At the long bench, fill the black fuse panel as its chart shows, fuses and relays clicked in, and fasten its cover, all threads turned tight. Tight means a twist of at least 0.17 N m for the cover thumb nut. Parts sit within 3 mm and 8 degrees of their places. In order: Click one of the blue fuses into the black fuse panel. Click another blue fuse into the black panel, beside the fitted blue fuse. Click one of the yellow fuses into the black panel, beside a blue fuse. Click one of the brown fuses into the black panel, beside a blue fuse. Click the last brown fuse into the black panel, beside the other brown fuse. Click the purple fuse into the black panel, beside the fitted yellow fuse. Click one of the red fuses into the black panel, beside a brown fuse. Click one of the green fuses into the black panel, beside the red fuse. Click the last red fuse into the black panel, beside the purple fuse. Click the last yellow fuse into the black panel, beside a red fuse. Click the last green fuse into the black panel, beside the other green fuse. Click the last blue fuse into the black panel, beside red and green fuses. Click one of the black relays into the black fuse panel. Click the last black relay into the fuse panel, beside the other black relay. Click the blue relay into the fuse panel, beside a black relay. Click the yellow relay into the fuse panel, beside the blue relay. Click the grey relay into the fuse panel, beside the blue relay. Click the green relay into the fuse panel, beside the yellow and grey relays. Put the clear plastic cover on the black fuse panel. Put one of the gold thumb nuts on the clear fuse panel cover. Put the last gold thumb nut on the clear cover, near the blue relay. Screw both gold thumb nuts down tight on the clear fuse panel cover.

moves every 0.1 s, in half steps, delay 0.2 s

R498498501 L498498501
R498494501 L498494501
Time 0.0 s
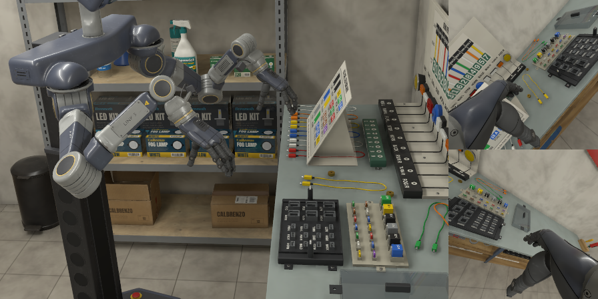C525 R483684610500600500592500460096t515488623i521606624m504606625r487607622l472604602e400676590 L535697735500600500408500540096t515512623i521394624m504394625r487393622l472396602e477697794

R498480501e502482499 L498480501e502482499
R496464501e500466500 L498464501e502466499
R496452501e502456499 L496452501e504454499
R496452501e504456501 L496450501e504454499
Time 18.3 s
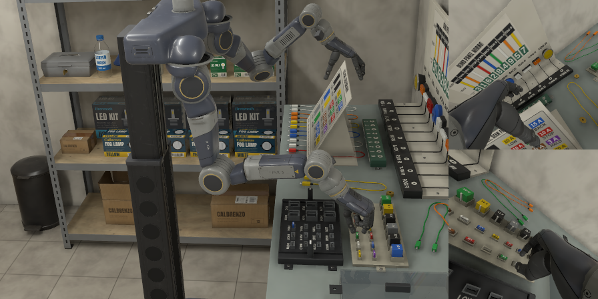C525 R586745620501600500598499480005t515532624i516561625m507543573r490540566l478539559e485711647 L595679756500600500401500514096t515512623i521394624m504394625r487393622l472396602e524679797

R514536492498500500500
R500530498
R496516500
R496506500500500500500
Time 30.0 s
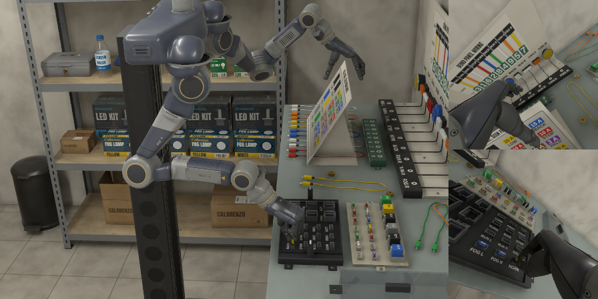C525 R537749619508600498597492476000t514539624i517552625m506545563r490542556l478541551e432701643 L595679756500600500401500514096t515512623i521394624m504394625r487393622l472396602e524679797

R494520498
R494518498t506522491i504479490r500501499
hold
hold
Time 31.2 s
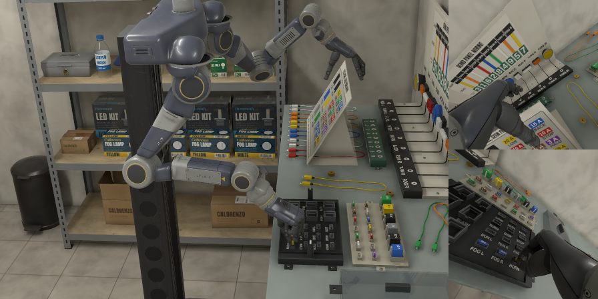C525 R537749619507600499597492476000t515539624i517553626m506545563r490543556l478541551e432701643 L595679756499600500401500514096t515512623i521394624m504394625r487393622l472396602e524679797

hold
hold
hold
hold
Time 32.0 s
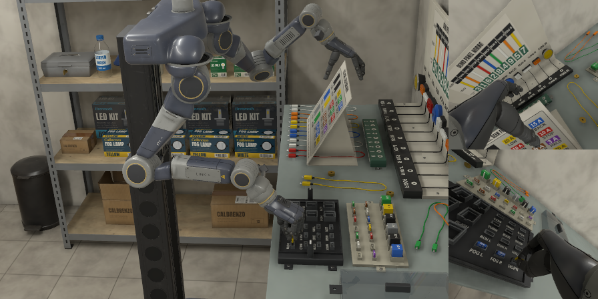C525 R537748619507600498596493475000t515539624i517553626m506545563r490543556l478541551e432701643 L595679756500600500401500514096t515512623i521394624m504394625r487393622l472396602e524679797

R496512498
R494514498
R494518498
R494522498
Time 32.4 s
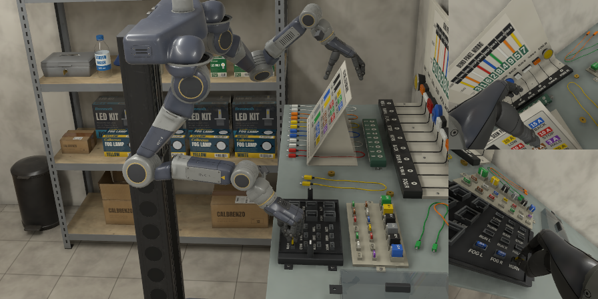C525 R537749619508600498596492472000t515539624i517553626m506545563r490543556l478541551e432701644 L595679756500600500401500514096t515512623i521394624m504394625r487393622l472396602e524679797

hold
R494514498
hold
hold
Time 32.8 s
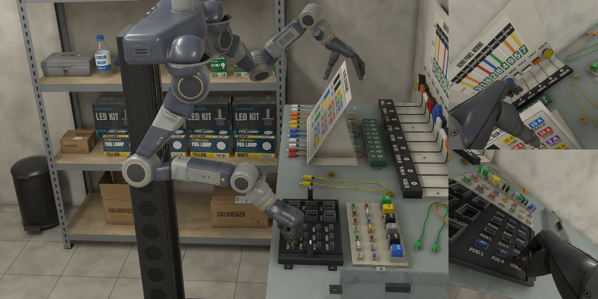C525 R537751619508600498596492472000t515539624i517553626m506545563r490543556l478541551e431701644 L595679757500600500401500514096t515512623i521394624m504394625r487393622l472396602e524679797

R494506498500500500500t503511496i502488495
R496502498t500499500i500499500
R498498498t500498500i500501500
R498492498t500497500i500502500
R500482500t500497500i499503499
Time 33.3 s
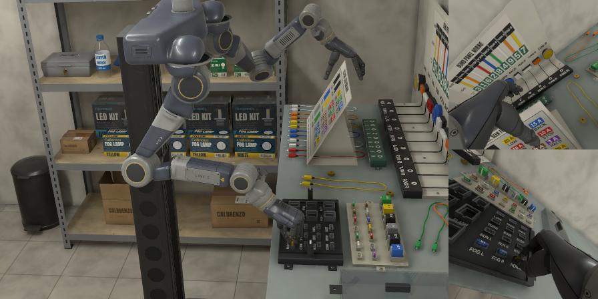C525 R537751619508600498596491472000t515539624i517554626m506545563r490543556l478541551e431701644 L595679756499600500401500514096t515512623i521394624m504394625r487393622l472396602e524679797

R504474504t500495500i499507499m500500502r500499502l500499502
R519476517500498500500t500496500m500499505r500498506l500499504
R537482531500496502500i499504500m500499504r500499505l500499503
R554490544500496504500m500499507r500499503l501499505
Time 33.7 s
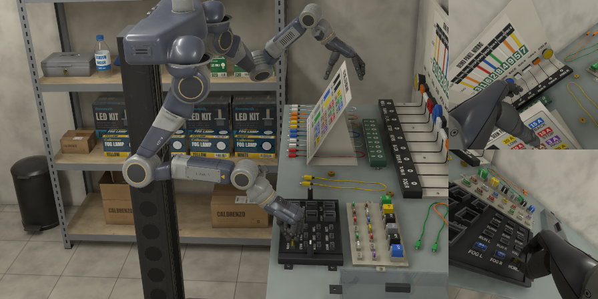C525 R537748619508600498596492472000t515536624i516556626m506545563r490543556l478541551e432701644 L595679756500600500401500514096t515512623i521394624m504394625r487393622l472396602e524679797

R566496554m500501504r500500502l501499504
R572498560502498502500m500501504r500500502l501499504
R574498561502496502500m500500502r500500502
R574498561500496502500m500500502r500500502
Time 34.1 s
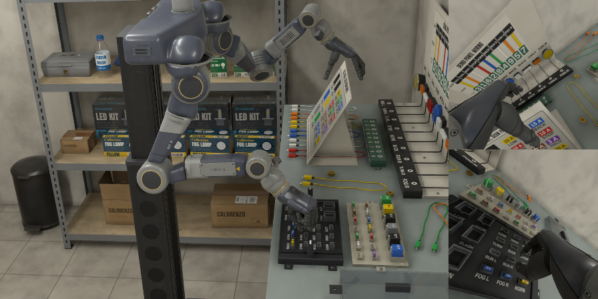C525 R548745629506600498596494474005t515532624i515562625m507543571r490541561l478540557e443707643 L595679756500600500401500514096t515512623i521394624m504394625r487393622l472396602e524679797

R572500562500498502500r500500502l500500501
R572500562500498502500m500500502r500500502
R572498562500496502500r500500502
R574498561502496502500
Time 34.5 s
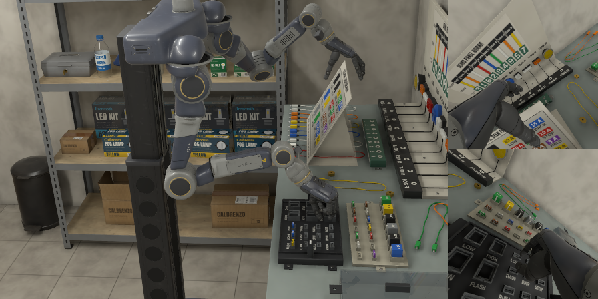C525 R565745642504600499597496476006t515532624i515561625m507544573r490541564l479539559e460711643 L595679756500600500401500514096t515512623i521394624m504394625r487393622l472396602e524679797

R572500560502498502500
R562508554500496502500
R549518542500496502500
R529530525
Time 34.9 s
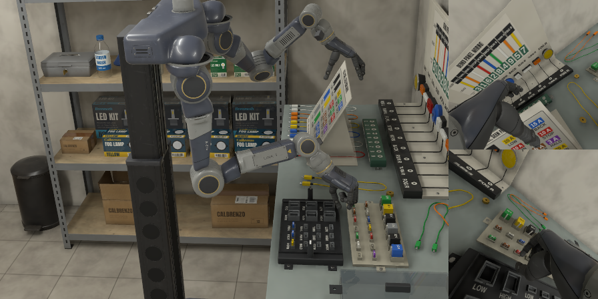C525 R581745656502600500598498479005t515532624i515561625m507544574r490541566l478539560e479712646 L595679756500600500401500514096t515512623i521394624m504394625r487393622l472396602e524679797

R510534508502498500500
R498528500
R496514496500500500500
R498506498
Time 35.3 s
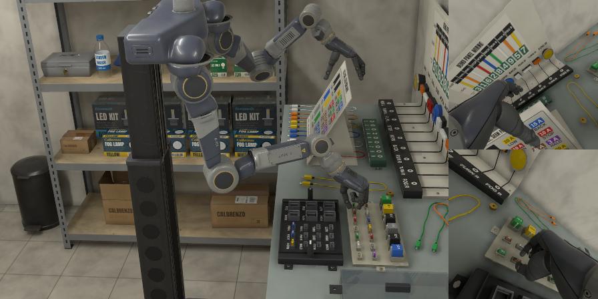C525 R589750662500600500598500480005t515532624i515561625m507544574r490541566l479539560e487710648 L595679757499600500401500514096t515512623i521394624m504394625r487393622l472396602e524679797

hold
hold
hold
Rt500503500i501496500
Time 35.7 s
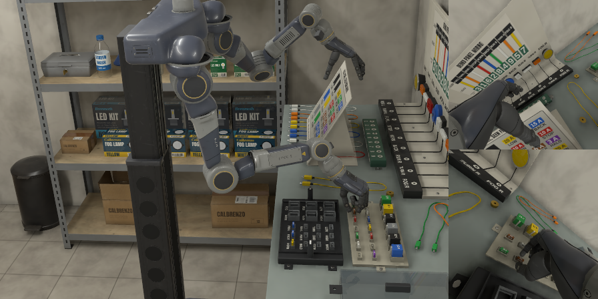C525 R589753662500600500598500481005t515532624i515561625m507544574r490541566l479539560e487710648 L595679756500600500401500514096t515512623i521394624m504394625r487393622l472396602e524679797

hold
Rt500503500i501495500
Rt500503500i500495500
Rt500503500i500496500
Ri500495500
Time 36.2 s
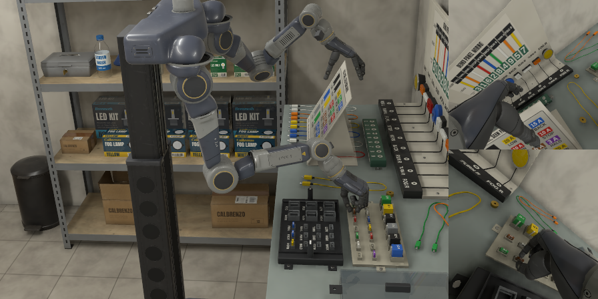C525 R589753662500600500598500481001t515535624i516557625m507544574r490541566l479539560e487710648 L595679756500600500401500514096t515512623i521394624m504394625r487393622l472396602e524679797

Ri500499500
Rt500506498i501491497m500500499r500500499l500500499
Rt501515494i503484492m500500497r500500497l501500497
Rt502521491i504478489
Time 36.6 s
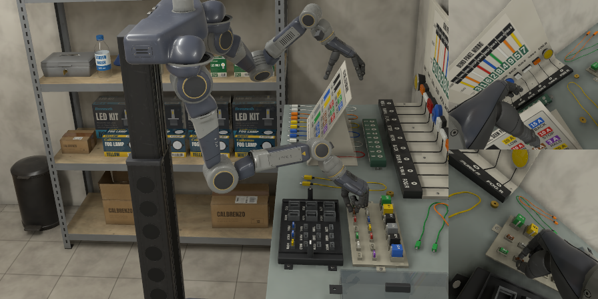C525 R589753662500600500598500481000t515537624i516554626m507544574r490541566l479539560e487710648 L595679756500600500401500514096t515512623i521394624m504394625r487393622l472396602e524679797

R496498498m500500497r500500497
R496498498m500500497r500500497l501500497
Ri503478490m500500497
Rm500500497r500500497
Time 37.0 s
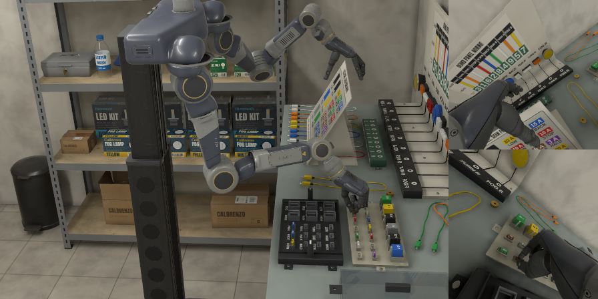C525 R589753662500600500598500481000t515539623i517553625m507544572r490540563l479539557e487710648 L595679756499600500401500514096t515512623i521394624m504394625r487393622l472396602e524679797

Rm500500497r500501497l500500498
hold
Rm500500497r500501497l500501498
R496492498
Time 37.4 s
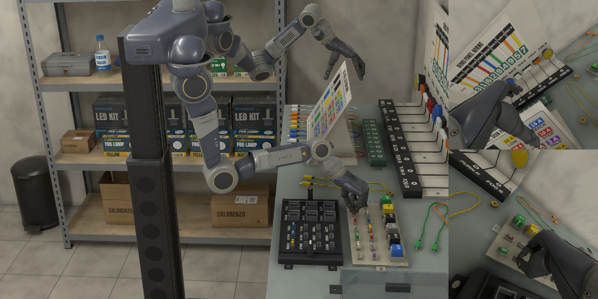C525 R589753662500600500598500481000t515539623i518553626m507544568r490540560l479539554e486710648 L595679756500600500401500514096t515512623i521394624m504394625r487393622l472396602e524679797

R496482498t503518493m500500497r500501498
R496466498500502498500m500501498l500501499
R490452496500502496500
R467458483500502496500t503519492m500501499r499501499
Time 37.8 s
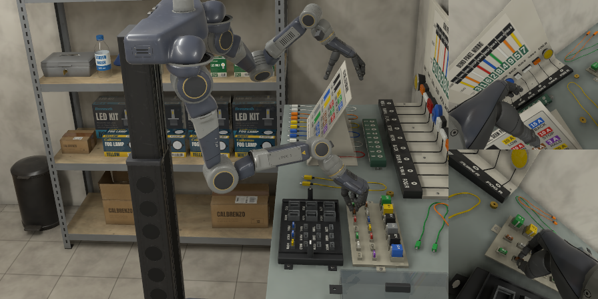C525 R589752662500600500598500481000t515539623i518553626m507544565r490541557l479540552e487710648 L595679756499600500401500514096t515512623i521394624m504394625r487393622l472396602e524679797

R441470468
R418484455500502496500
R406494449
R402500449500502498500
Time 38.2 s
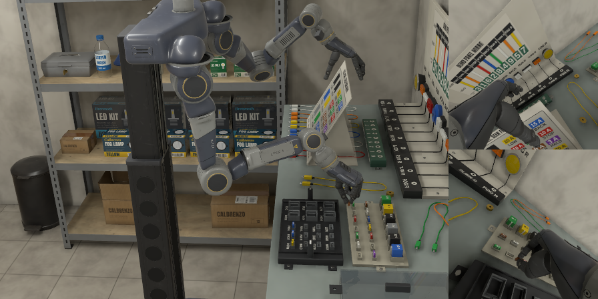C525 R584744660502600499598498479000t515539623i518553625m507545563r490542556l479541551e480711646 L595679757499600500401500514096t515512623i521394624m504394625r487393622l472396602e524679797

R406500451498502496500
R412502453
R423504459500502498500
R443512470500502498500
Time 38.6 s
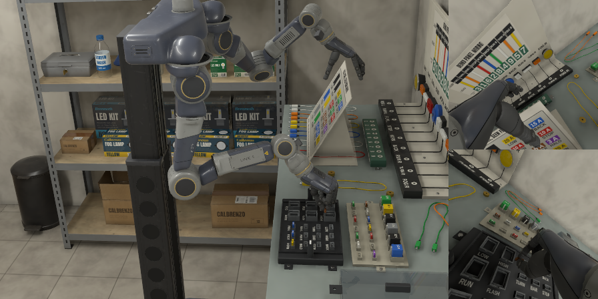C525 R562743648506600499597494478000t515539623i518553625m507545563r490543556l478541551e458711642 L595679756499600500401500514096t515512623i521394624m504394625r487393622l472396602e524679797

R463522481t504519492l500501500e456484488
R482522489500500498500
R492516496
R498508500
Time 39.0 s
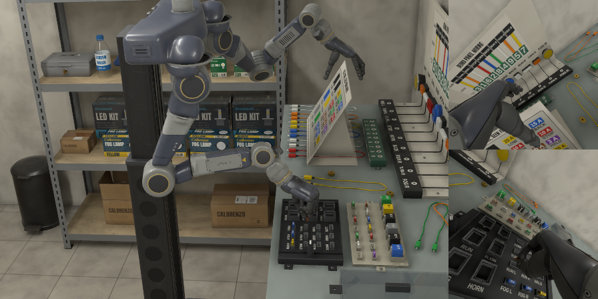C525 R549745641507600498597493477000t515539623i518553625m507545563r490543556l478541551e442706640 L595679756500600500401500514096t515512623i521394624m504394625r487393622l472396602e524679797

R498502500
hold
hold
R498502498500504500500
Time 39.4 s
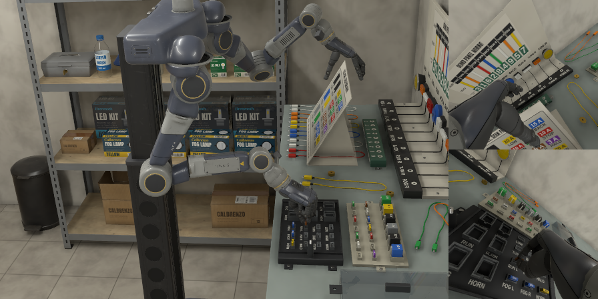C525 R549748641508600499597492477000t516539623i518553625m507545563r490543556l478542551e441706640 L595679756499600500401500514096t515512623i521394624m504394625r487393622l472396602e524679797

R500502498500508500500
R500504498500506500500
R498508498
R496512500t505519492
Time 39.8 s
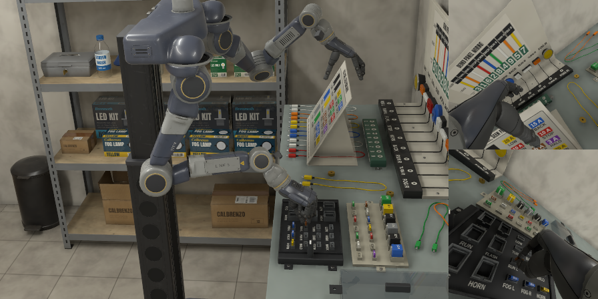C525 R549748641508600498596492474000t516539623i518553625m507545563r490543556l478542551e441706640 L595679756500600500401500514096t515512623i521394624m504394625r487393622l472396602e524679797

R494514498
R494516498
R494520498
R494518498
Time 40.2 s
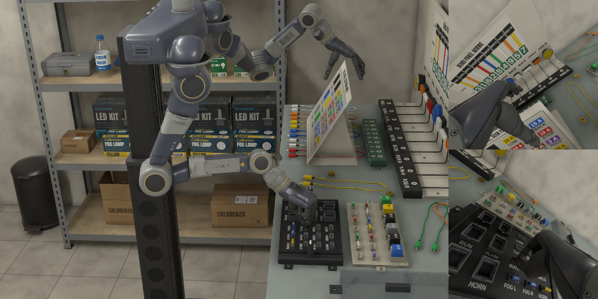C525 R549750641509600498596491473000t516539623i518553626m507545563r490543556l478542551e441706640 L595679756500600500401500514096t515512623i521394624m504394625r487393622l472396602e524679797

hold
hold
hold
R496506498t504514495i502483492
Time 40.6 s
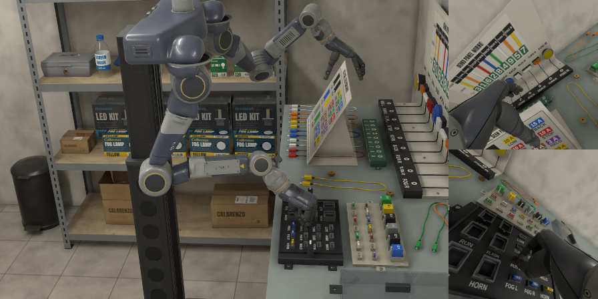C525 R549751641509600498596491473000t516539623i518553626m507545563r490543556l478542551e441706640 L595679756499600500401500514096t515512623i521394624m504394625r487393622l472396602e524679797

R498502498500500500500t501505499i500494498
R498496498t500499500i500501500
R498490498t501498500i501502500
R500482500t501497500i501503500
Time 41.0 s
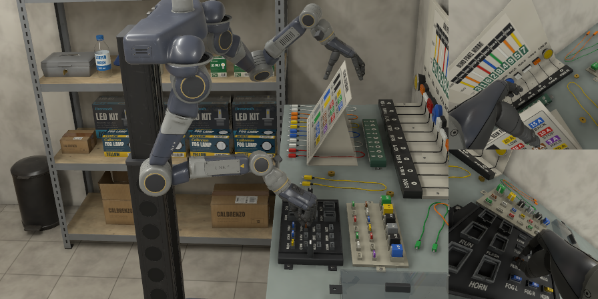C525 R549751641509600498596491474000t516538624i517553626m507545563r490543556l478542551e441706640 L595679756500600500401500514096t515512623i521394624m504394625r487393622l472396602e524679797

R504474504t500496500i500504500
R523476515500498502500i500505500m500500501r500500501l500500501
R543482527t499498500i499505500m500499505r500500503l501498503
R563490538500496504500i499503500m500499506r500499503l501497504
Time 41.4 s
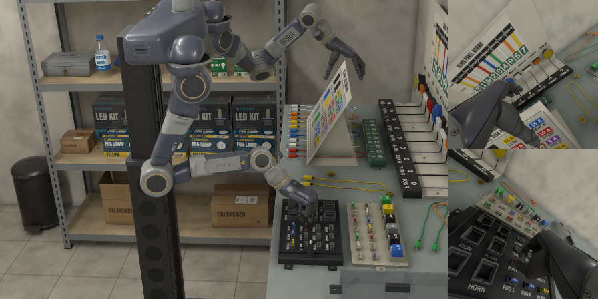C525 R549747641509600498596491473000t517535624i518556626m507545563r490543556l478542551e442706640 L595679756500600500401500514096t515512623i521394624m504394625r487393622l472396602e524679797

R578496545t499499501i498502500m500500506r500498507l500499504
R584498551502498504500m499501504r500499504l500500502
R586498553502498504500m499501503r500500504l500500502
R586498553500496502500r500500502
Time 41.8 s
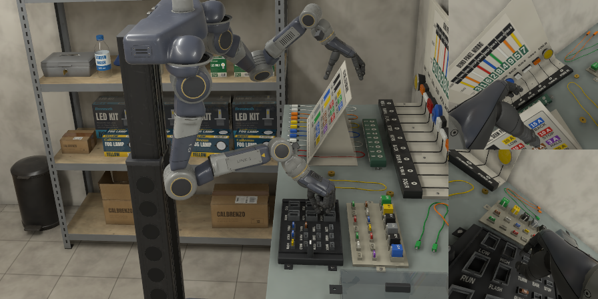C525 R563745649506600498597494476005t516533624i516561626m507544568r490541560l478539555e458711642 L595679756500600500401500514096t515512623i521394624m504394625r487393622l472396602e524679797

R584498551500496502500m500500502r500500502l501500502
R584498551r500500502
R584500551502498502500r500500502l501500502
R574508545502496502500m500499501
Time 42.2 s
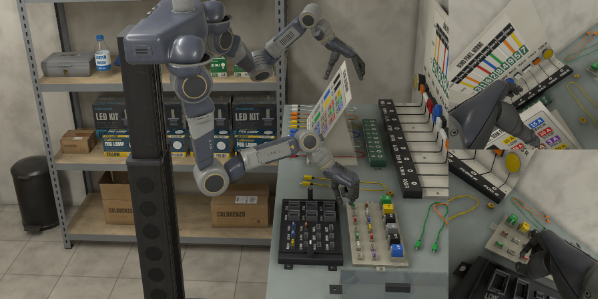C525 R584745662503600499597497478006t515532625i515562626m506545572r490541564l478540557e480711646 L595679756500600500401500514096t515512623i521394624m504394625r487393622l472396602e524679797

R559516536500496502500r500499501
R535528521500498502500m500499501
R512536508m500499501
R500530500
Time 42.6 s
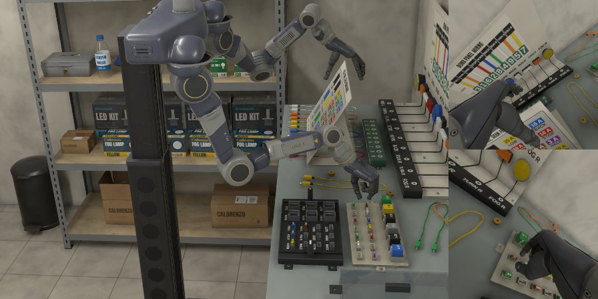C525 R599748672500600499598500480006t515532625i515562626m506544573r490541566l479539559e497707651 L595679757500600500401500514096t515512623i521394624m504394625r487393622l472396602e524679797

R496516498m500500501
hold
hold
hold
